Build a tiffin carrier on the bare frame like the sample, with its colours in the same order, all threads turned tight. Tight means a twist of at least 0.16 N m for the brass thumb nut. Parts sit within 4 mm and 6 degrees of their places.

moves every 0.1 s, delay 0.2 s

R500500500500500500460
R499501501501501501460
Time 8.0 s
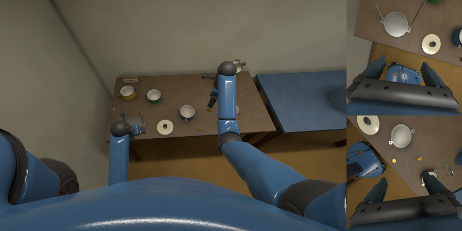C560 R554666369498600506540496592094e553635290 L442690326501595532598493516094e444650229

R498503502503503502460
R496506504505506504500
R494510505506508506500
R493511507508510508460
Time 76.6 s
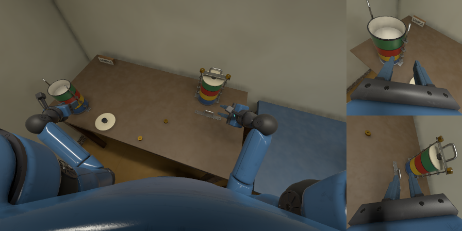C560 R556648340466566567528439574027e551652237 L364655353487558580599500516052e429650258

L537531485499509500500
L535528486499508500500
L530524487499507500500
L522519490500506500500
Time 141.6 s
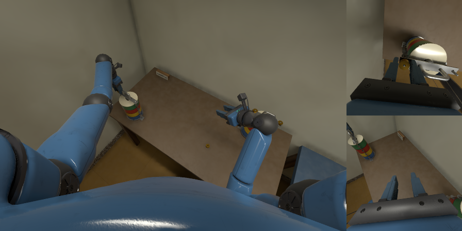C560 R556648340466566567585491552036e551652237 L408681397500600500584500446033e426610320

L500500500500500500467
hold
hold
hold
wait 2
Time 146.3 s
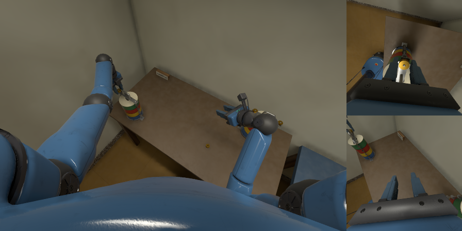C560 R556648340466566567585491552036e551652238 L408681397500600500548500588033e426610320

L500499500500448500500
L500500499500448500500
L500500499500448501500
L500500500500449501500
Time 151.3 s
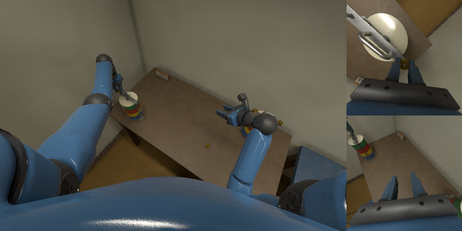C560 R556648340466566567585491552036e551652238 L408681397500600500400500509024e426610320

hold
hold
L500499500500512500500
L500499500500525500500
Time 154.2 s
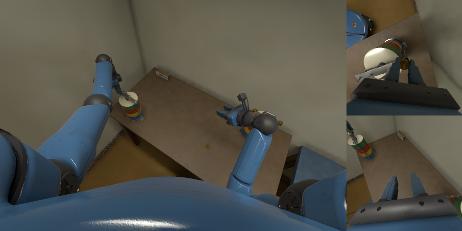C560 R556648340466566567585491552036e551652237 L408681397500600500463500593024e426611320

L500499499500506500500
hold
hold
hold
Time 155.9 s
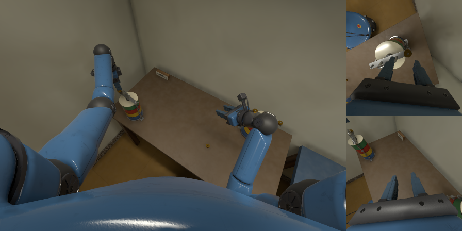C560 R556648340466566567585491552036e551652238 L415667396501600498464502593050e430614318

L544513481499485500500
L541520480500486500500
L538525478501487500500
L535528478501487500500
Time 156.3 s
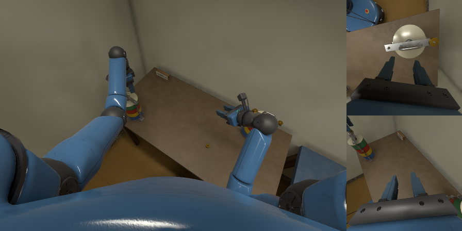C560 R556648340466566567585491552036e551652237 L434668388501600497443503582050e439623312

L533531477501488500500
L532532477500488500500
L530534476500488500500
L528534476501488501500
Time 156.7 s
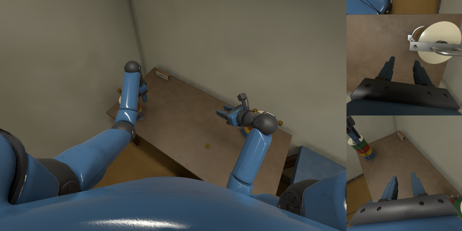C560 R556648340466566567585491552036e551652238 L451680378501600498428502570050e446634300

L527535475501487501500
L527535475500487500500
L527535474500488500500
L526535474500488500500
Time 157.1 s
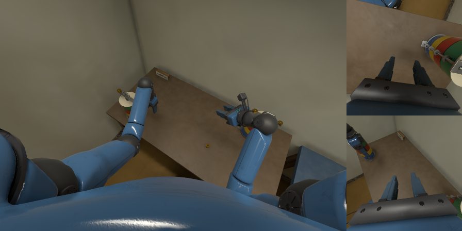C560 R556648340466566567585491552036e551652237 L464696368500600500416500554050e450640289

L526535474500487500500
L525533476500488500500
L523530478500489500500
L519525481500491500500
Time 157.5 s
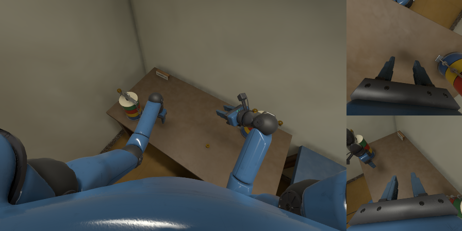C560 R556648340466566567585491552036e551652238 L475712356500600499407500537050e453644280

L513517486500494500500
L508509492500496499500
L503504497
hold
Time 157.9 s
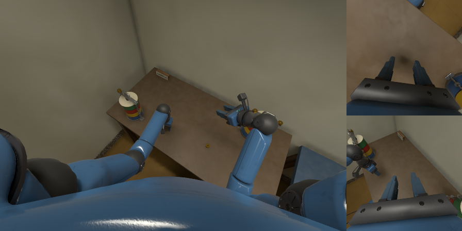C560 R556648340466566567585491552036e551652238 L484723348499600499403499524050e455646276

hold
hold
B499498498
B497492493
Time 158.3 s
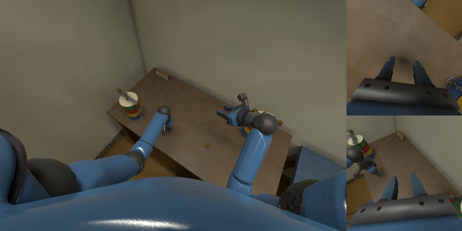C560 R556648340466566567585491552036e551652238 L485724347500600499403500522050e455646276

B493483485
B489475477
L504498499501500501500 B486468471
B483463467
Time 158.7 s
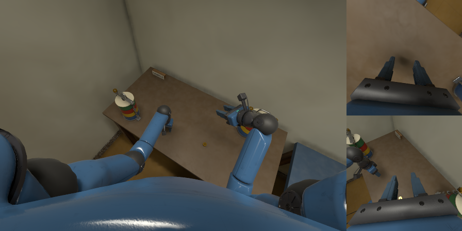C561 R557648339466567567585491552036e552652238 L486724347501600499403501522050e456646275

B482460464
B481459463
B482461464
B483464466
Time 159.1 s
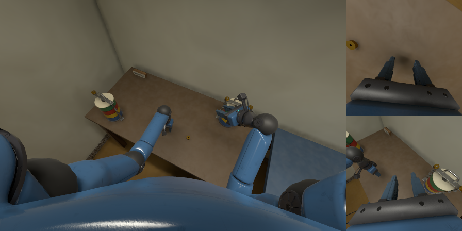C560 R556648340466566567585491552036e548652239 L484724347500600500403500522050e452646276

B486468470
B489474475
B492481482
B495490491
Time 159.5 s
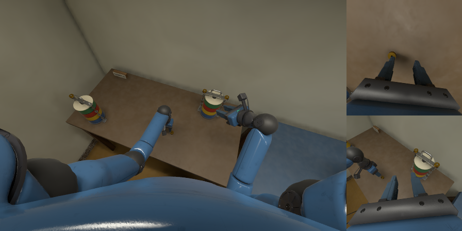C560 R556648340466566567585491552036e549652239 L484724348500600500403500522050e453646276

hold
hold
hold
L499500500
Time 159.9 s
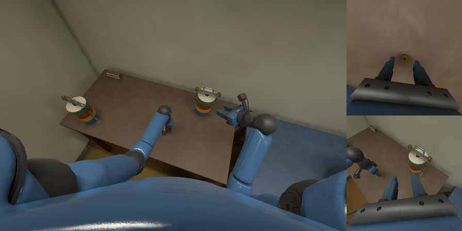C560 R556648340466566567585491552036e550652238 L484724348500600500403500522050e455646276

hold
hold
hold
hold
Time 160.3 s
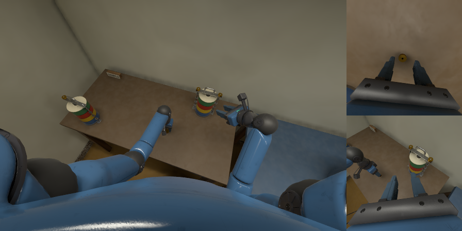C560 R556648340466566567585491552036e551652237 L484724347500600500403500522050e455646275

hold
L500509501
L502518502
L502519502
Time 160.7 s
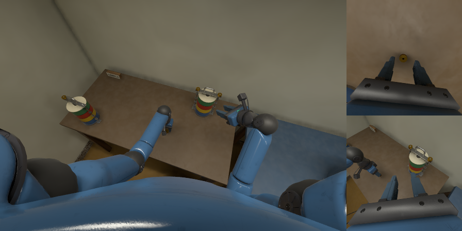C560 R556648340466566567585491552036e551652238 L485724347500600500403500522050e456646275

L502516502
L500515500
L500513500
L499507500
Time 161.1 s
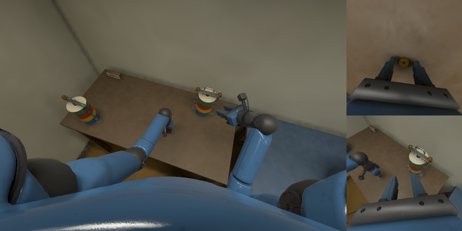C560 R556648340466566567585491552036e551652238 L485733348500600500403500522050e457644279

hold
L500500499
L501500499500499500460
L500500500500499500460
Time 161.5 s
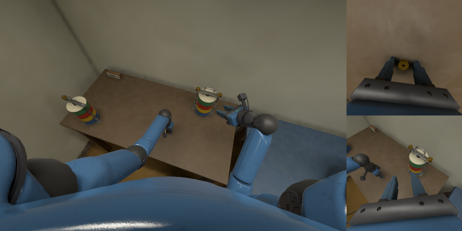C560 R556648340466566567585491552036e551652237 L485735348500600500403500522050e458644281

L500499500500500500460
hold
L500500500500500500460
hold
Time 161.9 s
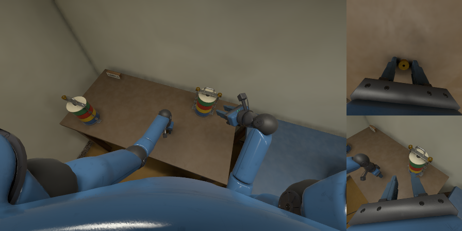C560 R556648340466566567585491552036e551652238 L485735348500600500402500522034e457644281

hold
hold
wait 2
L500491500
L499481500
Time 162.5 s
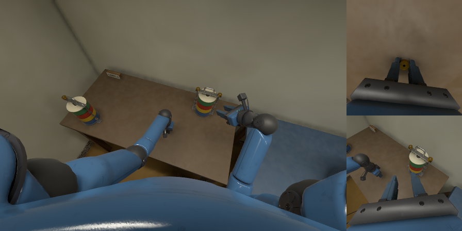C560 R556648340466566567585491552036e551652238 L485735348500600500402500522026e458644281

L496475500500498500500
L491474501500496500500
L482477502500491500500
L474481505500486500500
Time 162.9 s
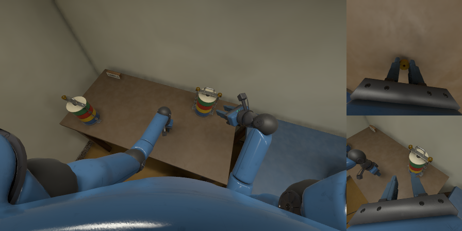C560 R556648340466566567585491552036e551652237 L484727348500600500402500520026e456645277

L469484505500484500500
L467485506500482500500
L466486505499482500500
L466485505499482500500
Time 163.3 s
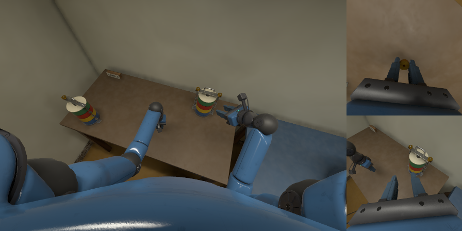C560 R556648340466566567585491552036e551652237 L472718350501600500400501498026e452647274

L467485505500482501500
L467485505500482501500
L467485505500482500500
L466485506500483500500
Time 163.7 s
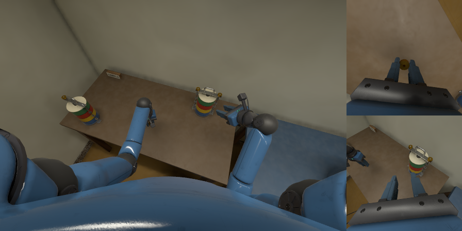C560 R556648340466566567585491552036e551652238 L457712352500600500404500470026e447647273

L466486506500483501500
L467486505500482501500
L467485505500482500500
L467485505500482500500
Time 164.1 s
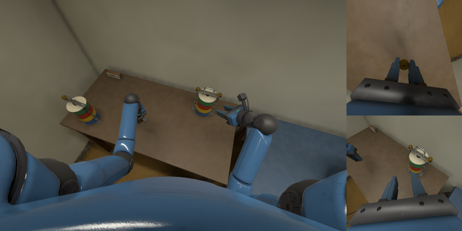C560 R556648340466566567585491552036e551652238 L442706355500600500416500446026e443647275

L467485505500482500500
L467485506500482500500
L467485505500482500500
L466485505500483501500
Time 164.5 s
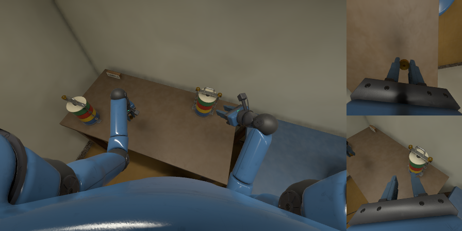C560 R556648340466566567585491552036e551652238 L427699357501600500435501424026e439646278

L466486505499483501500
L467485506499482500500
L467485505500482500500
L467485505500482500500
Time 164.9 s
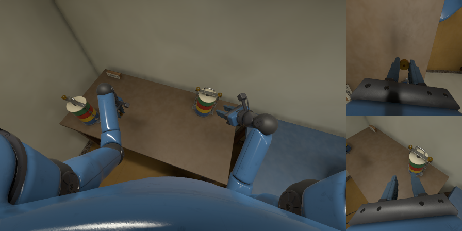C560 R556648340466566567585491552036e551652238 L412693360501600500457500409026e434643283

L467485505500482500500
L467485505500482501500
L466485505500483501500
L466485505500483500500
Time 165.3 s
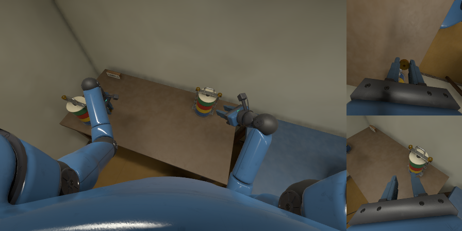C560 R556648340466566567585491552036e551652237 L397686362501600500484500401026e427640288

L467485505500482500500
L467485505500482500500
L467485506500482500500
L467485506500482501500
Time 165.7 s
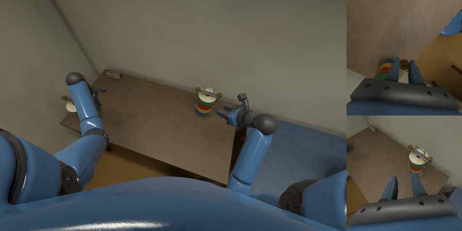C560 R556648340466566567585491552036e551652237 L382680365501600500512500401026e419634294

L467485505500483501500
L467485505500483500500
L469486505500483500500
L472487504500485500500
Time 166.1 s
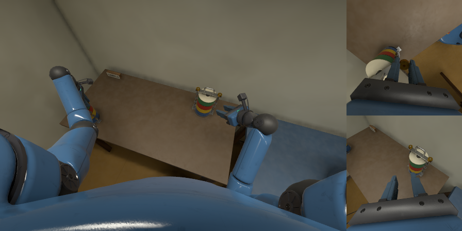C560 R556648340466566567585491552036e551652237 L367673367501600500538500408026e410626300

L479490503500489500500
L487493502501493501500
L494497500
L499498500500499500500
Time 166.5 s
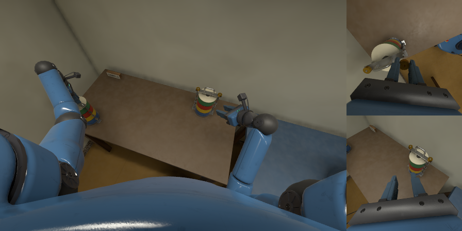C560 R556648340466566567585491552036e551652237 L356669369501600500556499417026e402617304

hold
hold
hold
hold
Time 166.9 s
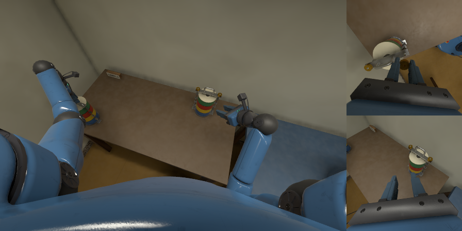C560 R556648340466566567585491552036e551652237 L356668369501600500558500418026e401617304

hold
L501500500
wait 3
L501501500
L501503500
L502504500
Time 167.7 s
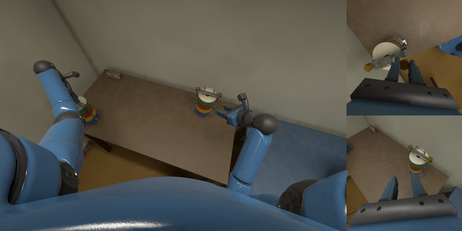C560 R556648340466566567585491552036e551652237 L356668369501600500558500418026e402617304

L502504501
L502504501500500501500
L502504501
L502504501
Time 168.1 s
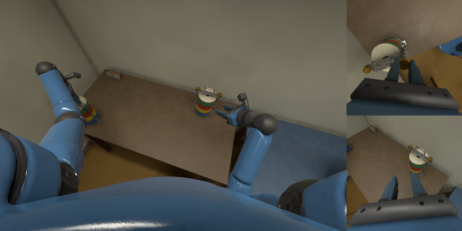C560 R556648340466566567585491552036e551652238 L357670370501600500558500418026e402617304

L502504501
L501505500
L501505500
L501504500
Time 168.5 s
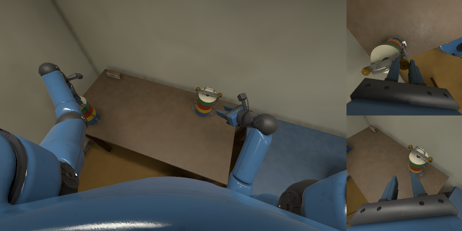C560 R556648340466566567585491552036e551652237 L357672370500600500558500418026e403617304

L501504500
L501505500
L500505500
L500505500
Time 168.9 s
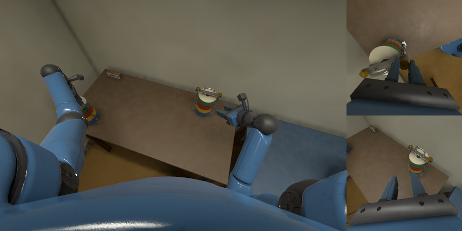C560 R556648340466566567585491552036e551652237 L358675370500600500558500418026e403618304

L500504500
L500505499
L500505499
L500505500
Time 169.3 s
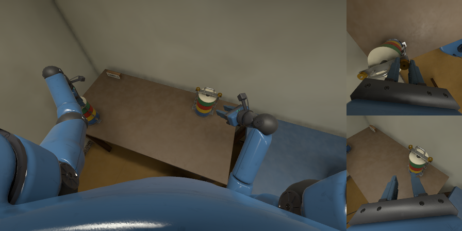C560 R556648340466566567585491552036e551652237 L358677370500600500558500418026e403618304

L500505500
L500505500
L501504500
L501503500
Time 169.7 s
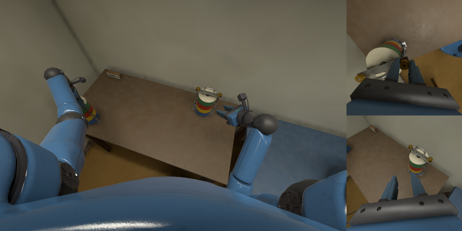C560 R556648340466566567585491552036e551652237 L358680370500600500558500418026e403618304

hold
hold
hold
L500502500500513500500
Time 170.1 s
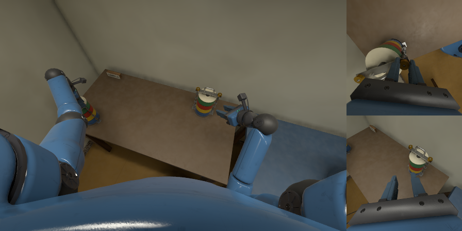C560 R556648340466566567585491552036e551652238 L358680371500600500558500418026e403617305

L500502500500528500500
L500502500500540500500
L500502500500548500500
L500502500500552500500
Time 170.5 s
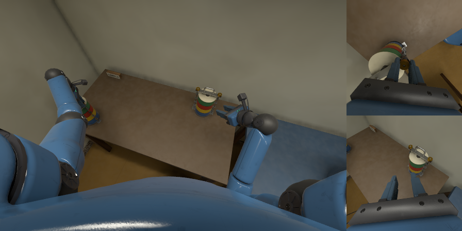C560 R556648340466566567585491552036e551652238 L357680370500600500533500406026e403617305

L500502501500553500500
L500502501500552500500
L500502501501552500500
L500502501501553500500
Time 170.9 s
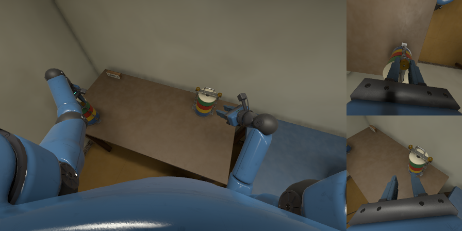C560 R556648340466566567585491552036e551652238 L357680370500600500457500410026e403617305

L501502501500553500500
L501502501500552500500
L501502502500552500500
L501502501500553500500
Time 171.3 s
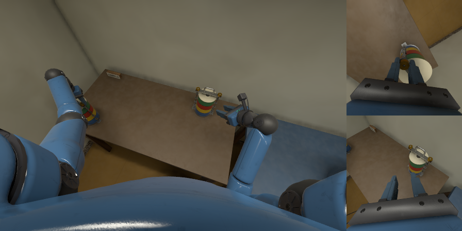C560 R556648340466566567585491552036e551652238 L358680370500600500405500467026e403618305

L501502501501553500500
L501501501500552500500
L501501501500552500500
L501501501500553500500
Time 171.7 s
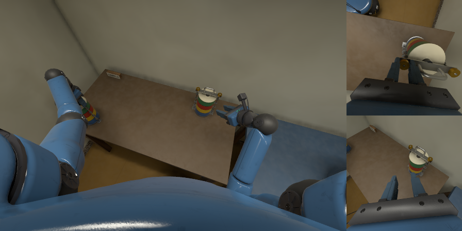C560 R556648340466566567585491552036e551652238 L357680370500600500410500544026e403618305

L501501501500553500500
L501501501500553500500
L502501500500553500500
L502501500500552500500
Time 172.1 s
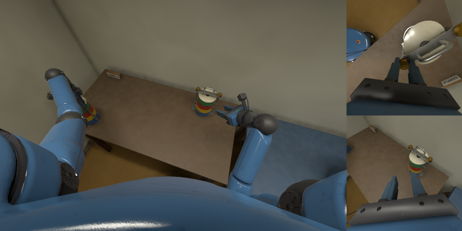C560 R556648340466566567585491552036e551652238 L357680370500600500469500595026e403617305

L502501500500551500500
L502501500500544500500
L502501499500534500510
L501501499500519499507
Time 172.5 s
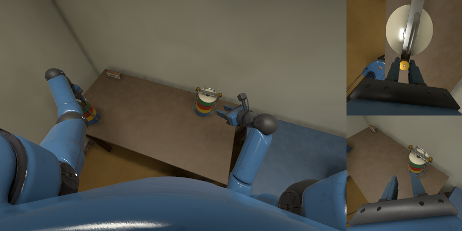C560 R556648340466566567585491552036e551652238 L358680370499600500544500590026e403617305

hold
hold
hold
hold
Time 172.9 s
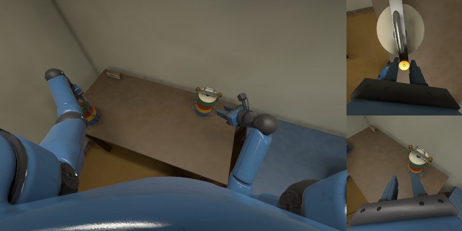C560 R556648340466566567585491552036e551652237 L358681370500600500564500577036e403617305

L500500500500498500500
L500500500500487500500
L500499500500474500500
L500499500500461500500
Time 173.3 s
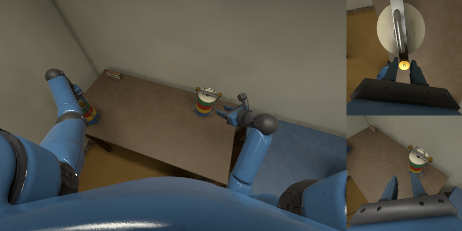C560 R556648340466566567585491552036e551652238 L358681370500600500560500580033e403617304

L500500500500452500500
L500500500500448500500
L500500499500448500500
L500500499500448500500
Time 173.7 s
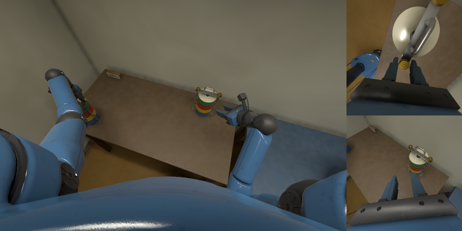C560 R556648340466566567585491552036e551652238 L358681370500600500502500600033e403617304

L500500500500448500500
L500499500500448500500
L501499500500448500500
L501500500500447500500
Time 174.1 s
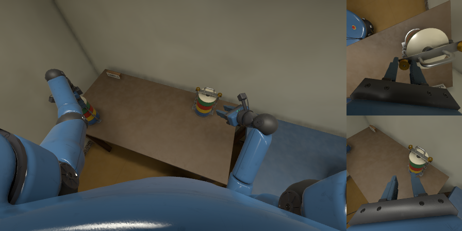C560 R556648340466566567585491552036e551652238 L358681370500600501430499571033e403618304

L500500500500447499500
L500500500500448499500
L500499500500448500500
L500500500500448500500
